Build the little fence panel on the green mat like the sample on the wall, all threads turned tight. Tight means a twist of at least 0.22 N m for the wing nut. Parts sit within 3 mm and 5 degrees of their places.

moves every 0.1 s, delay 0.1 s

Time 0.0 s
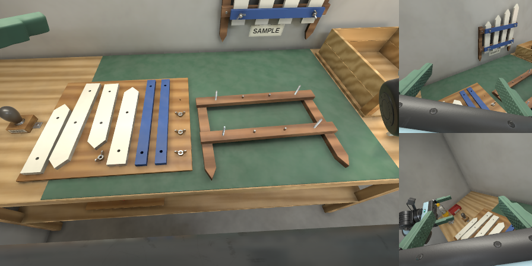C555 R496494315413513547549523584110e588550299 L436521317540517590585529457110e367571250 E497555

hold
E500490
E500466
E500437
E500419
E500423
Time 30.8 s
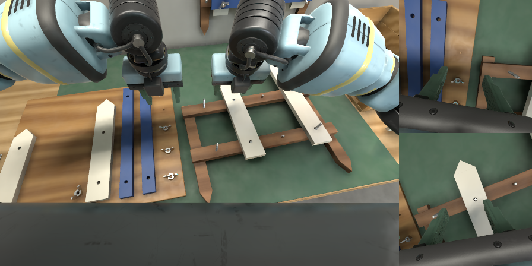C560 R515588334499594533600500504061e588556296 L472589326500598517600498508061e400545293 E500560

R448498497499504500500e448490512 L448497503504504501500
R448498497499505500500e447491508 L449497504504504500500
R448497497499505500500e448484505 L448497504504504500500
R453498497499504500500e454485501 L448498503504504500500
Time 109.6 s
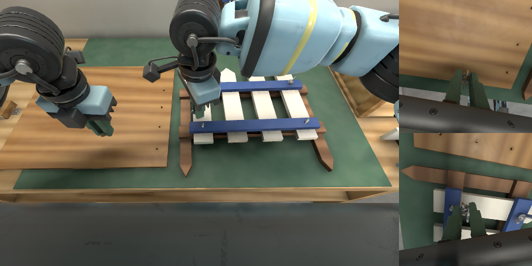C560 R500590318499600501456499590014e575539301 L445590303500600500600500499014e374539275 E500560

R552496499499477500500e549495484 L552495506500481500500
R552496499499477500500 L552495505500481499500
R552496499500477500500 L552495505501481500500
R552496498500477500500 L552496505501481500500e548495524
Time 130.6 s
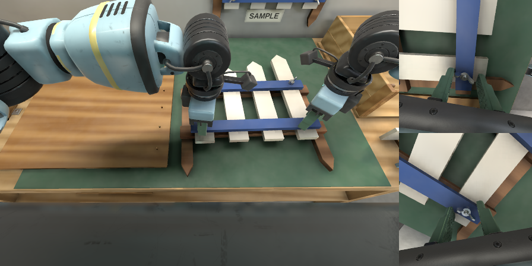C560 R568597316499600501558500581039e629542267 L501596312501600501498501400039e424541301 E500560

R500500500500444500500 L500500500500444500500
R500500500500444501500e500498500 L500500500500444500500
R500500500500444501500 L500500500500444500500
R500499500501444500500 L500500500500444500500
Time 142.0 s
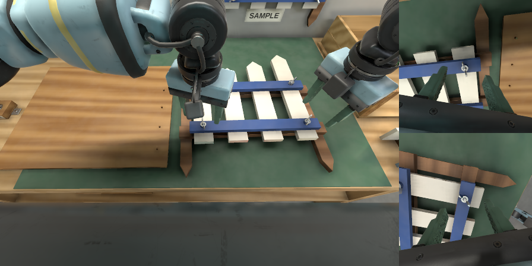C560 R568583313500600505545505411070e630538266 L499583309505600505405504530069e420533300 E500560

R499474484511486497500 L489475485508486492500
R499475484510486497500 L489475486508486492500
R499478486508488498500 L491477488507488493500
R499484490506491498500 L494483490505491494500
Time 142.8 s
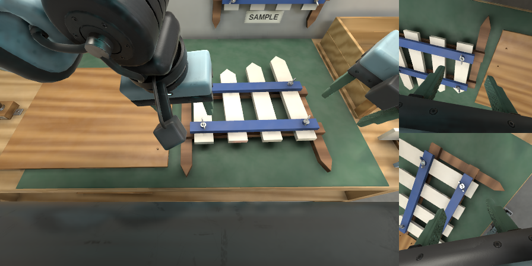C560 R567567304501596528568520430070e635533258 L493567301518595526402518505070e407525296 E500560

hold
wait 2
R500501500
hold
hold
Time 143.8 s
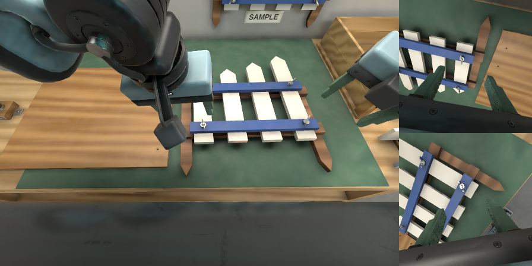C560 R567567304501596528568520429070e635533258 L493567301518595525402517505070e408525296 E500560

hold
hold
hold
hold
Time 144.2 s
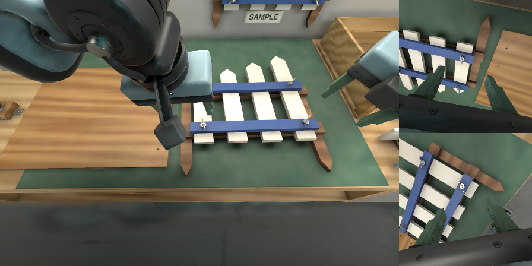C560 R567567304501596528568520429070e635533258 L493567301518595525402517505070e408525296 E500560

done
